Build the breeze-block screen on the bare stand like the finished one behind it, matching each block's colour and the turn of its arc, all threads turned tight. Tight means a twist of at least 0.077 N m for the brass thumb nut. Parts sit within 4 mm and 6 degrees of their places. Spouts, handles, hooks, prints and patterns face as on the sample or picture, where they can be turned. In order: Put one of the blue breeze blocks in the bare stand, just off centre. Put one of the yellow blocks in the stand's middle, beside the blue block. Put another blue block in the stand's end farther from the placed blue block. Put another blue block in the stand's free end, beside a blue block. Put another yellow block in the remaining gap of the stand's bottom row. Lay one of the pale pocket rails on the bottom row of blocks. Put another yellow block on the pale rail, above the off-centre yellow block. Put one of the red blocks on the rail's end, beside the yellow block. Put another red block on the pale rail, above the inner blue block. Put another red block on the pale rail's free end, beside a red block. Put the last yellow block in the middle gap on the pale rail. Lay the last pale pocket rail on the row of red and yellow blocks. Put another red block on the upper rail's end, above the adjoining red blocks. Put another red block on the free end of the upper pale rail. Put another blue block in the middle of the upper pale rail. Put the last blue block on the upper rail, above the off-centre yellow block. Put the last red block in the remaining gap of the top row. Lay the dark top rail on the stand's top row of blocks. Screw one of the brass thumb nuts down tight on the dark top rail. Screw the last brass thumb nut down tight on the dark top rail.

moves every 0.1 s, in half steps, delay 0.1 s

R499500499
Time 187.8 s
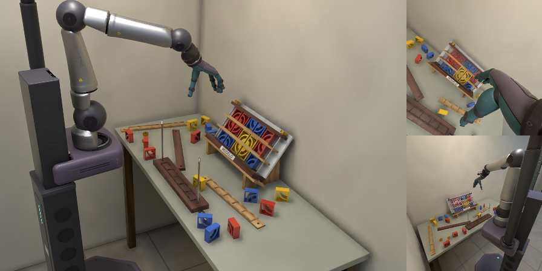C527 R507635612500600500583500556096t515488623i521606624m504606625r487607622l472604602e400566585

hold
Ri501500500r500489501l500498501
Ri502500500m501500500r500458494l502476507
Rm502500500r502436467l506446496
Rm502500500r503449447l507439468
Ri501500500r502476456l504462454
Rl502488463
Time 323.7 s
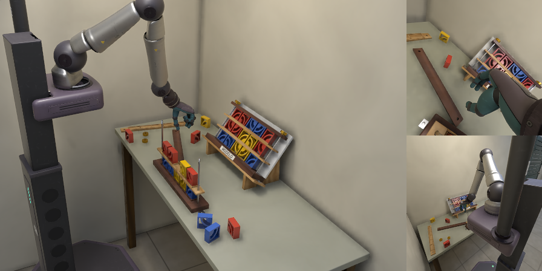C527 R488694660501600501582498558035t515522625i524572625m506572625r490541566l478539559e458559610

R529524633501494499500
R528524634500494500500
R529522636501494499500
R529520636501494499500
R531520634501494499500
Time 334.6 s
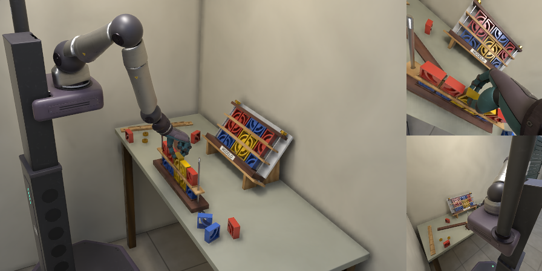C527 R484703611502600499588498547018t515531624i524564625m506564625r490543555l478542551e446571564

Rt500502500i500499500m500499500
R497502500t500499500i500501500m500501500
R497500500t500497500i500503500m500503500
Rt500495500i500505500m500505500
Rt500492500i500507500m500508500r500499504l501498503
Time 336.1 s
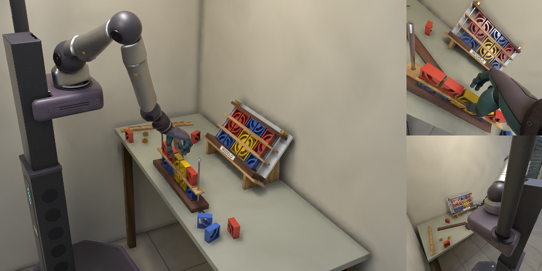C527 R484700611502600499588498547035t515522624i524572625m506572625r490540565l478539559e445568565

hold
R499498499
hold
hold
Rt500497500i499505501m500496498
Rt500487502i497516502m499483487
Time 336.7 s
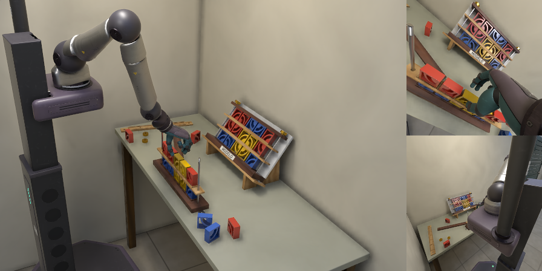C527 R484700611502600499588498547035t515522624i524572625m506572625r490540566l478539559e445567565

Rt500475501i495527501m499472467
Rt501471498i495527497m500477459
Rt501479496i494518496m501491467
Rm501498485
Rm501499494
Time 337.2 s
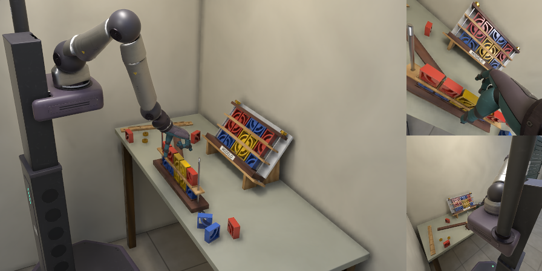C527 R484700611502600499588498547069t515490623i516604624m506544580r490540566l478539559e445567565

Rt500498500m500499496
hold
hold
hold
hold
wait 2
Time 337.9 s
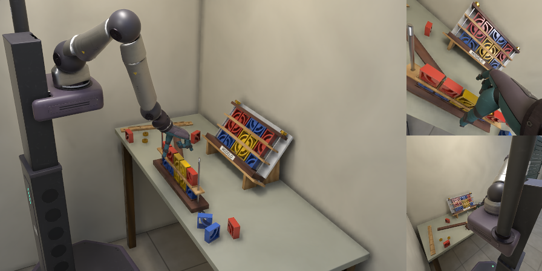C527 R484700611502600499588498547072t515487623i515606623m506543575r490540566l478539559e445567565

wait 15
R497496513500496500500t500511502i500484501
R498490530500490500500t500512502i500482498
R497482561500480500500t500512501i500484495
R498476589500472500500t500509497i501486483
R499476616500466500500t500509492
R500478633501462501500t500511486i500497492
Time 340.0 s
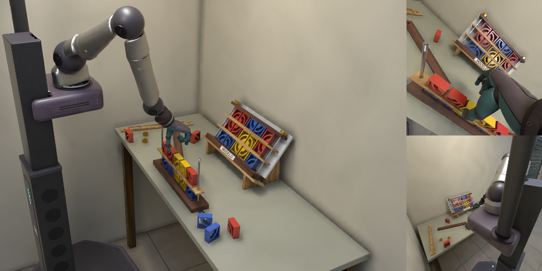C527 R484697621502600500582498557043t515504624i516580613m506543575r490540566l478539559e447566569

R499486643501462501500t500511485i500499498
R496492646501462501500t500505497i500498499m500500499
R489504645500462500500t500502503i501494498m500500497r500500498l501500499
R480514643500462500500t500502497i500500499m500501500r500500501l501500500
R472526641500462500500t500502495i500499499m500501500r500500501e545536596
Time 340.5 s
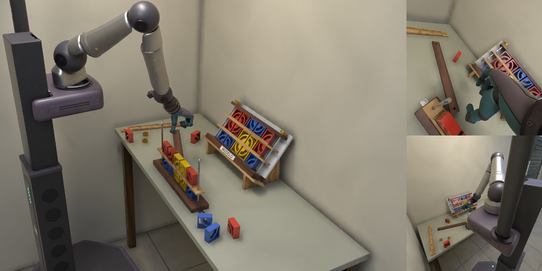C527 R484695651501600500564499577030t516514614i516575607m506543573r490540565l479539559e457565587

R464534637500464500500t500501494i500503500m500500501
R457540633500464500500
R453542629500464500500
R448544628500464500500
R445542628501464501500
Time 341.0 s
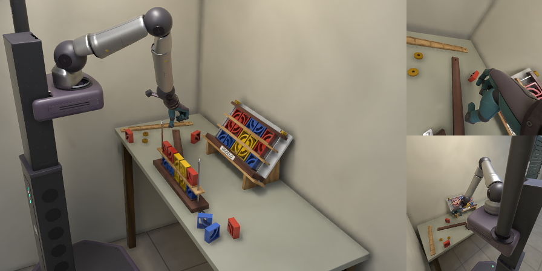C527 R477703679501600500541500591029t516516607i516578607m506543574r490540566l479539559e465573609

R443542628501464501500
R441542627503464500500
R441542624501464499500
R441544624501464499500
R441544624500466500500
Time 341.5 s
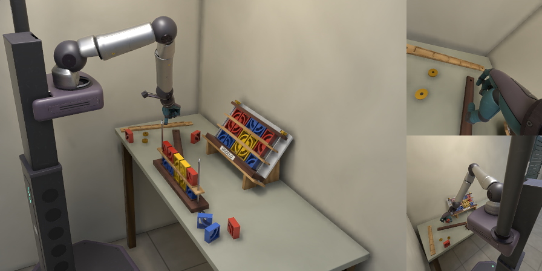C527 R466712706500600501516499599029t516516607i516578607m506543574r490540566l479539559e468584630

R442548622500466500500
R444552621500466500500
R446556618500464500500
R450558608500464500500
R459558592500464500500
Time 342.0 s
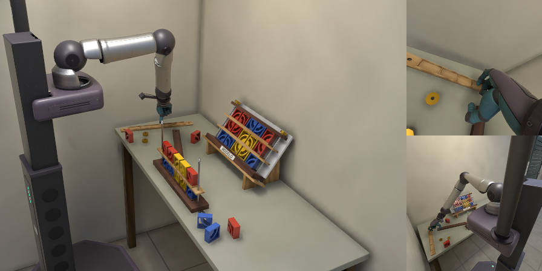C527 R455723732500600500490500600029t516516607i516578607m506543574r490540566l479539559e466600649

R470552564501468501500
R482540538501472501500
R491526516503482500500
R498512506501490499500
hold
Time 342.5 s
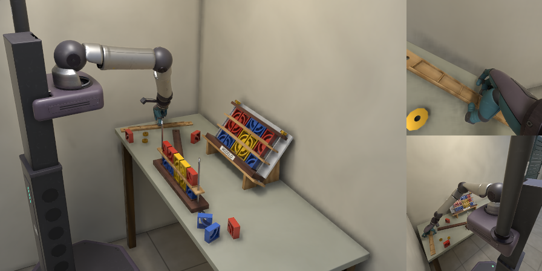C527 R450733744500600500470500596029t516516607i516578607m506543574r490540566l479539559e463619655

hold
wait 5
R500498494
hold
hold
R501496496
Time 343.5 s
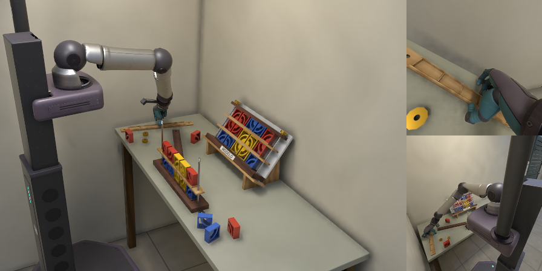C527 R450733744500600500470500595029t516516607i516578607m506543574r490540566l479539559e463620654

hold
R500498497
hold
R499502499
R499508499
R500518497
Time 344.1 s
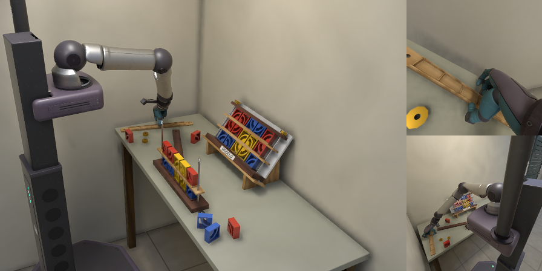C527 R450733744500600500470500595029t516516607i516578607m506543574r490540566l479539559e463620654

R500528497
R500530497t500504499i500495500
R500526497
R500516497t501506499i500495500
R500510497t501504500i501495500
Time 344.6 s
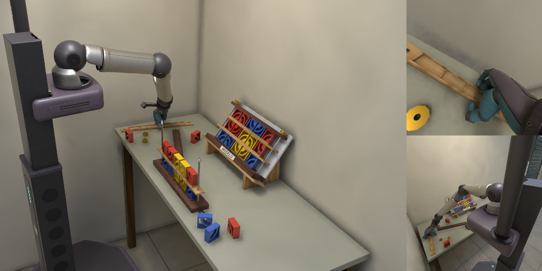C527 R450738744500600500470500595025t516519606i516574607m506543574r490540566l479539559e462626654

Ri501495500
Rt500497500i500500501
Rt500500499i500499500m500500499r500500499
Rt500503499i500497499m500500497r500500497l500500498
Rt500506499i500496499l501500497
Rm500500497r500500497
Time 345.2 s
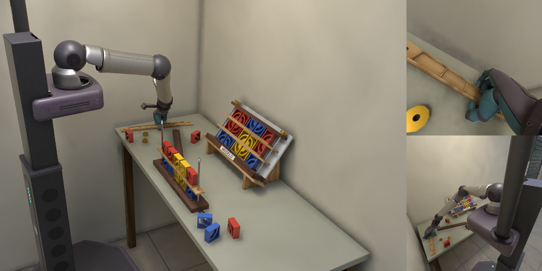C527 R450739744500600500470500595021t517521606i517571607m506543573r490540565l479539559e461627654

R498500496t501505499i501494499m500500497r500500497l501501497
R498490496m500500497r500500497
R500478494m500500497r500500497l500500498
R502464489500502500500t500505499m500500497r500500497l500500498
R507450480501506501500
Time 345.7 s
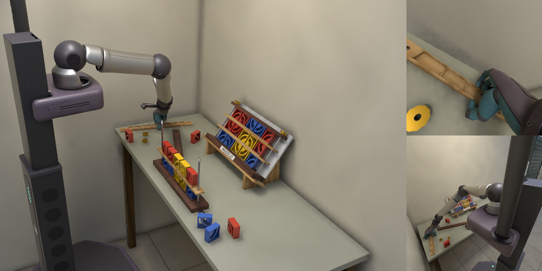C527 R450739743500600500469500595020t517522606i517570607m506544568r490540560l479540555e462626654

R516438455501514501500i501494498m500500497r500501497l500501498
R527428430500522500500
R538422406500528500500
R542422393500532500500m500501498r499501499l500501499
R544424384500534500500
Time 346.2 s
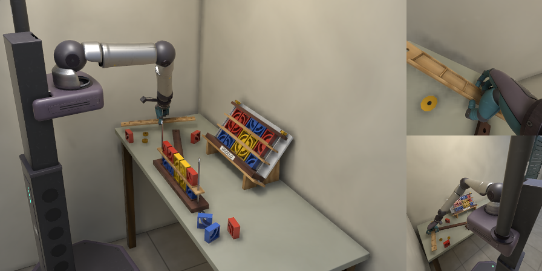C527 R454726734500600500480500598020t517522607i517570607m506544564r490541557l479540552e466609648

R547428381500534500500
R548432380499534501500r500502499
R548434380499534501500
R548436380499534501500
R548436380499534499500
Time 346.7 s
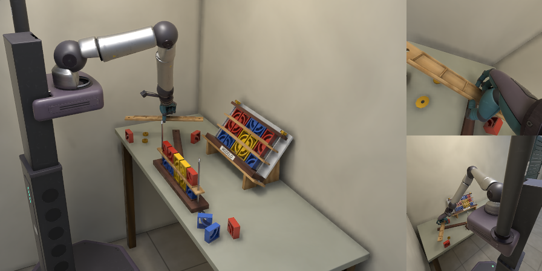C527 R463711710500600501504499600020t517522607i517570607m506545563r490543556l478541551e469587631

R548436377499534499500
R545436377500534500500
R542436377500534500500
R541434379500534500500
R538432379500534500500
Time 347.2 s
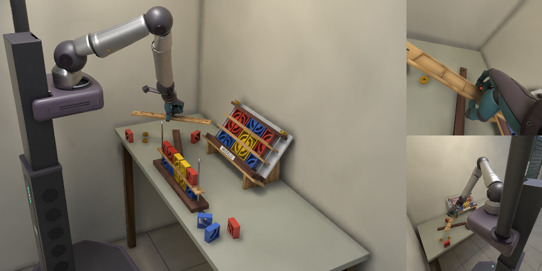C527 R473698684500600501529499596020t517522607i517570607m506545563r490543556l478541551e465571611

R537432377499534501500
R534434375499534501500
R531436375499534501500
R526440374500534500500
R525446370500536500500
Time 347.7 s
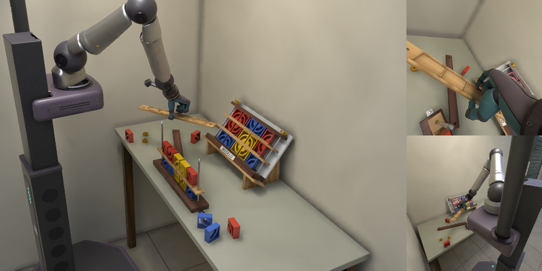C527 R480684658500600500552500586020t517522607i517570607m506545563r490543556l478541551e453558590

R522454367500536500500
R517464363500536500500
R514476360500536500500
R511486360500536500500
R508500373500536500500
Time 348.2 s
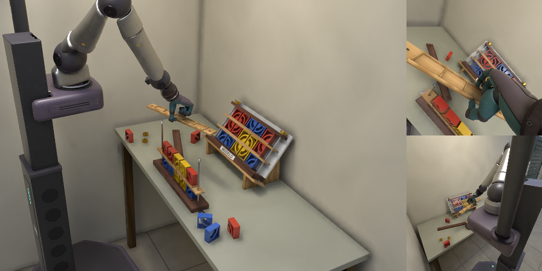C527 R484675630500600501572499569020t517522607i517570607m506545563r490543556l478541551e435551571

R505512395500534500500
R501520426497530500500e486504482
R500522455497526500500e506504500
R499516477497518500500e512500508
R499510492e510500509
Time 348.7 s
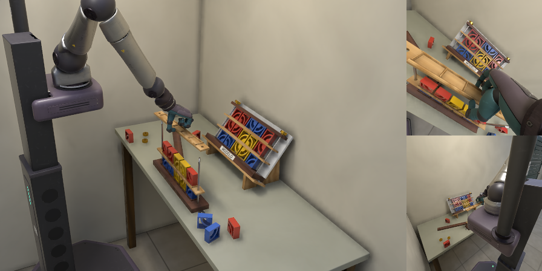C527 R485678610500600501586500551020t517522607i517570607m506545563r490543556l478541551e427552562

Re506498508
hold
hold
hold
hold
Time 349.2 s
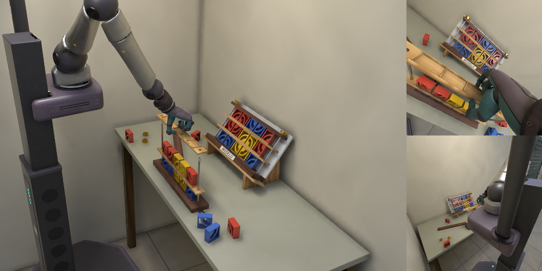C527 R486679609500600500588500547020t517522607i517570607m506545563r490543556l478541551e429551564

hold
hold
R497500503
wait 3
R496506502
R496512502499502499500
R496520502
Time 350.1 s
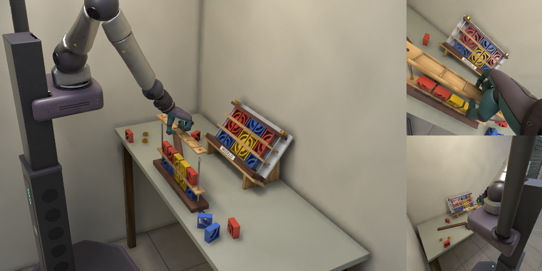C527 R486679609500600500588500547020t517522607i517570607m506545563r490543556l478541551e429552564

R497522500
R497518500499500499500
hold
R499504501
hold
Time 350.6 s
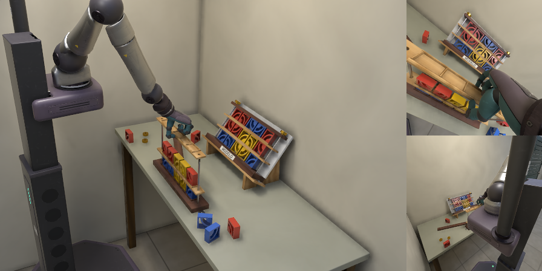C527 R485683609501600499589500546020t517522607i517570607m506545563r490543556l478541551e432554564

hold
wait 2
R497500500
R499504499501500501500
R499508499503500503500
R500510500504500501500
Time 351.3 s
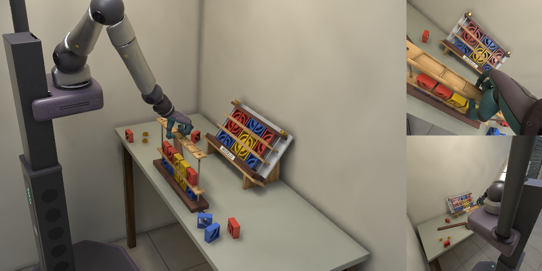C527 R485684609501600499589500546020t517522607i517570607m506545563r490543556l478541551e433555564

R500508500504500501500
hold
hold
R497500500
hold
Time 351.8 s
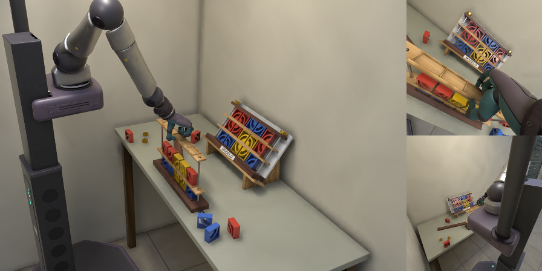C527 R486686609500600501589500546020t517522607i517570607m506545563r490543556l478541551e433557561

hold
hold
R499498501501500501500
R499498501503500503500
hold
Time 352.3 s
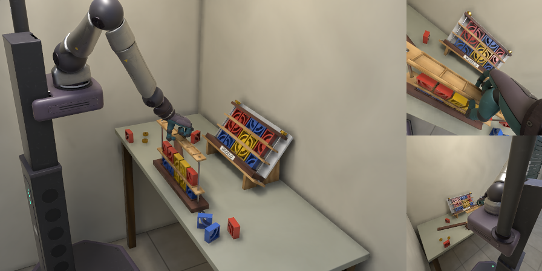C527 R485686609499600501589500546020t517522607i517570607m506545563r490543556l478541551e433558561

R499498499503500503500
hold
hold
hold
hold
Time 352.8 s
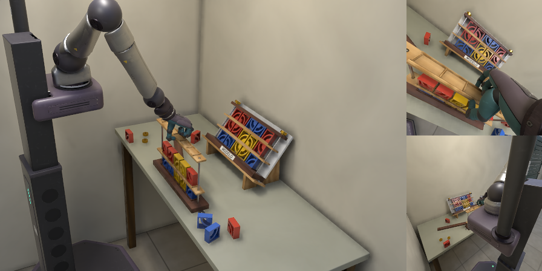C527 R485686609498600503589501546020t517522607i517570607m506545563r490543556l478541551e432558559

hold
R499510501
R499526501500500497500
R497554503
R496574502
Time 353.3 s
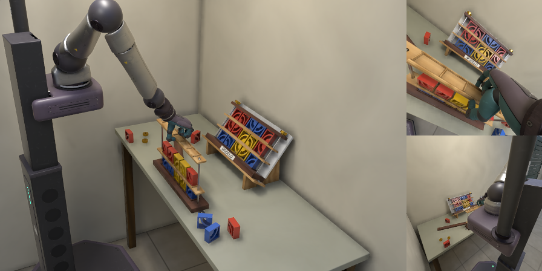C527 R486687609498600503589500546020t517522607i517570607m506545563r490543556l478541551e433560559

R497582500
R497576500
R497558500
R497538500
R499520501
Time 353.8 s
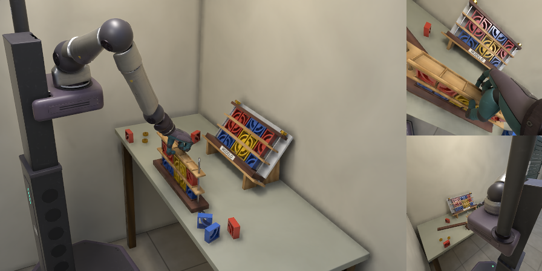C527 R485702609499600504589500546020t517522607i517570607m506545563r490543556l478541551e440574556

R499510501t500504498i500495499
R499504501t500501500i500498500
R497502500t500499500i500501500
Rt500496500i500503499
Rt499495500i500505499
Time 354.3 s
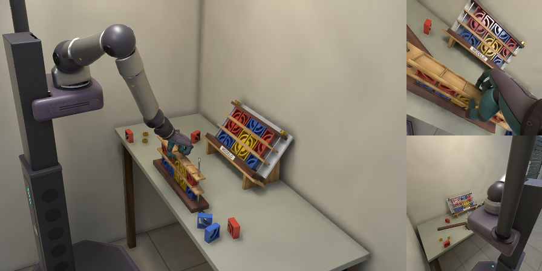C527 R486705609499600503589499546021t517522607i517571608m506545563r490543556l478541551e442577556

Rt498491503i499509502m500499505r500498503l500499502
Rt499494502i499506502m500498507r500499503l500498505
Rt500497501i499503502m500498508r500498506l500499504
Rm500500506r500499504
R499494501m500501504l501500502
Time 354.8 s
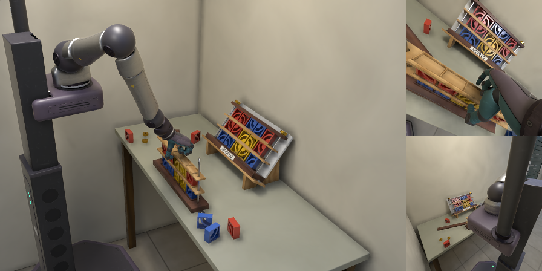C527 R485706609499600503589500546033t515513609i516580609m506543569r490542560l478540555e442577556

R499486501m500501503r500500502
R499472501r500500502
R497456500r500500502l500500502
R497448500r500500502
R497454500r500500502l500500502
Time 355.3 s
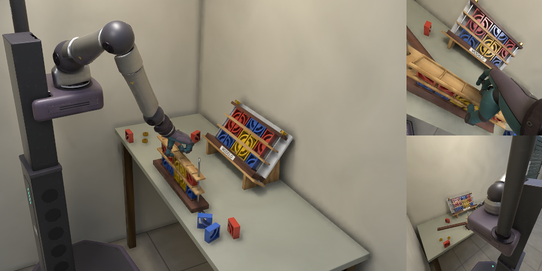C527 R486702609499600503589500546033t516514608i516579609m506543574r490541564l479540557e440573556

R499468501
hold
hold
R497498500
R497498500
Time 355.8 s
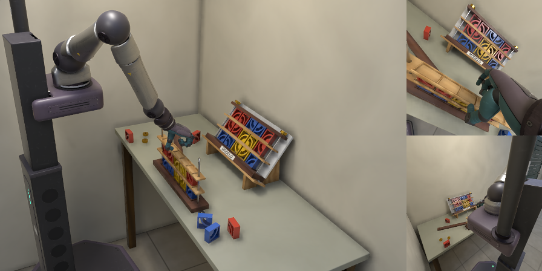C527 R485696609499600503589500546033t516514608i516579609m506543574r490541566l478540559e438567558

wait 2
Rt500499504i500503505m500500504
Rt503492512i502512513m499505523
Rt501483515i502521514m499528544
Rt499478510i504521508m500552544
Rt499484504i506510503m501555527
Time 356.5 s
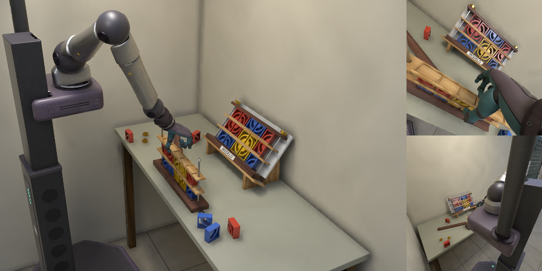C527 R485696609499600503589500546061t518501622i517598624m505556609r490541566l478540559e438567557

Rt499491499i503504500m501538507
Rt499496499i504501500m501517500
hold
Ri502501500
Rm500501500
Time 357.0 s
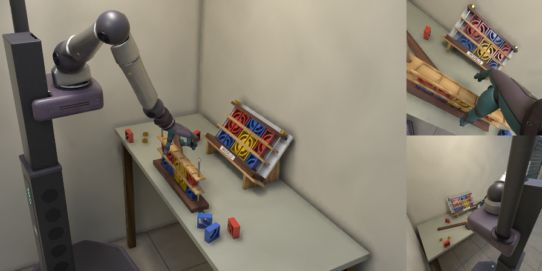C527 R485696609499600503589500546096t515488623i523605624m506606625r490541566l478540559e438567557

hold
hold
R501496511500504500500t500511501i500495501m500494500
R502494525500510500500t500517502i500488501m500488500
R508486555500518500500t500516501i500487501m500488500
R512482583499526499500t500513500i500489500m500488500
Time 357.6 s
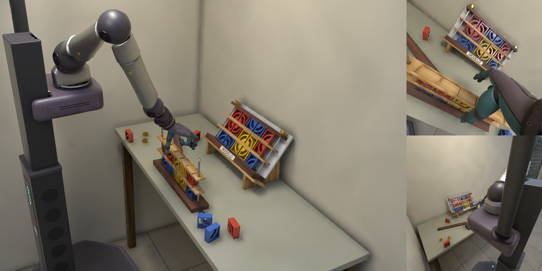C527 R486695610499600504590499545088t515497624i524600626m506600625r490541566l478540559e439566559

R518478609499534499500t500511500i500489500m500488500
R519480626499538499500t500513500i500489500m500488500
R519490635499538499500t500513500i500489500m500488500
R520500638499538499500i500489500m500488500e554498674
R518514636497538497500t500499500i500499500m500499500e547516667
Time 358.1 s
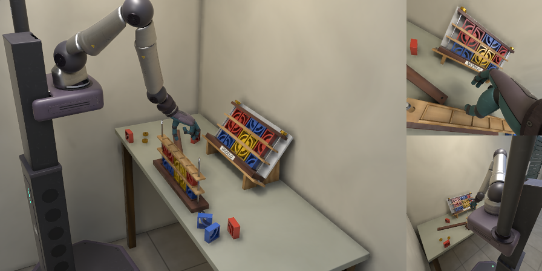C527 R490692632500600504597499523049t515517625i523581626m506581625r490541566l478540559e453559588

R517522638497538497500t500504499i500497499m500497499r500500499l501500499e538530659
R515530637499536499500t500499500i500498500m500499500r500499500l501499500
R514534635499538499500t500505499i500495499m500495499r500500499l500500499
R514536635499538499500t500501500i500496500m500496500r500500501l500500501
R511538635499538499500t500502500i500499500m500499500e509568626
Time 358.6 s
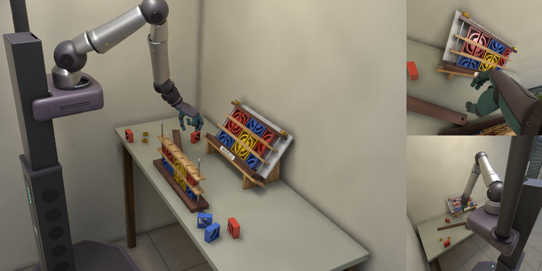C527 R495697660502600502600498496038t515521624i523574625m506575625r490540565l479539559e462565621

R512542634499538499500t500506499i500498500m500498500r500500499l500500499e507578613
R512546631499538499500t500501500i500499500m500499500r500499500l501500500
R512550628499538499500t500504500i500497500m500497500r500500499l500500499
R510554624499538499500t500496501i500500501m500500501r500500501l500500501
R509556610500538500500
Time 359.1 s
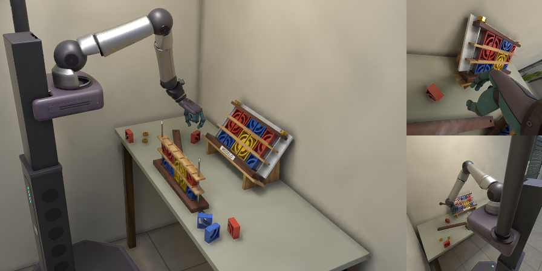C527 R499706688503600500595497469031t515525624i523571625m506571625r490540565l479539559e463582645

R508554590500538500500i500501500m500501500
R506548559500532500500
R503538532499526499500
R502524513499518499500
hold
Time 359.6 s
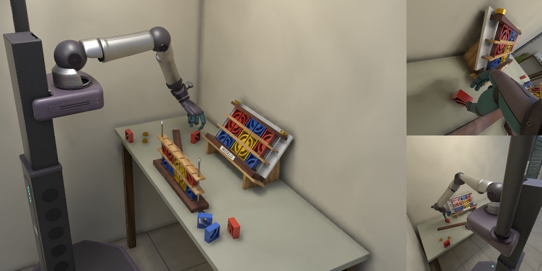C527 R501717706503600498584497447034t515522624i524572625m506572625r490540566l478539560e460601660

hold
hold
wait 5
R500498494
hold
hold
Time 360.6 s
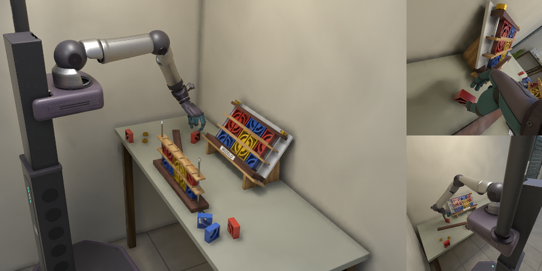C527 R501718706503600498582496443035t515522624i524572625m506572625r490540566l478539560e459604662

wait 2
R500506497
R500512497
R500524497503498500500
R500530497t500506500i500495500m500495500
R498530496
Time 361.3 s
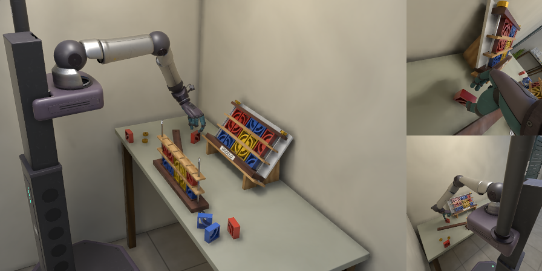C527 R501720706503600498582496443035t515522624i524572625m506572625r490540566l478539560e459605662

R498524496500500500500i500495500m500495500
R500512497t500505500i500495500m500495500
R500506497t500501500i500499500m500499500
Rt500506498i500497499m500498499r500500499l501500499
Rt501510497i499496498m500496498r500500497l501500497
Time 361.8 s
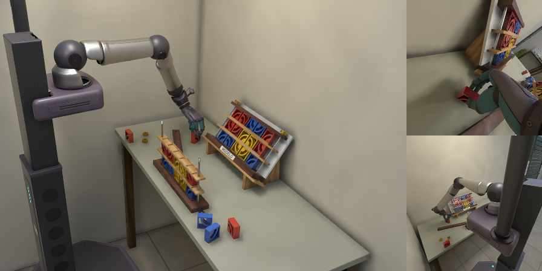C527 R501725706503600498582497443021t515529625i524565626m506565625r490540566l478539560e459609662

R500500497t501511497i499495498
Rt501509498m500495499r500500497
Ri500495499r500500497l501500498
Rl501500498
R499494499r500500497l500500498
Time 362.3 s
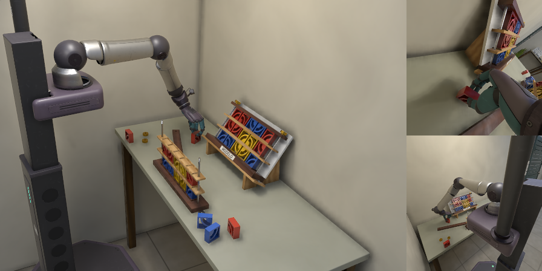C527 R501725706503600498582497443018t515531624i523564625m506564625r490540562l479539556e459609662

R499482499r500500497l500500498
R497466492500496500500
R494448479500490500500r500501497l500501498
R489432458500480500500
R482420433500470500500
